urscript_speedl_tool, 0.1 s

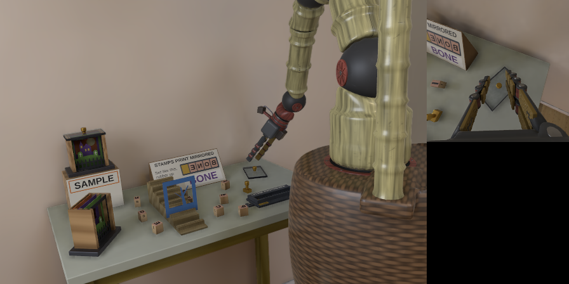R 123 464 1493, -50 79 36, 58 0 81, 38. Base. Camera 539, -2 26 97, 100 7 0

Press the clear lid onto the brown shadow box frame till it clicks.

speedl(in_tool([-0.049, 0.010, 0.055, 0.00, 0.00, 0.00]), a=5)
rq_move(181)
set_base([0.000, 0.000, 0.00])
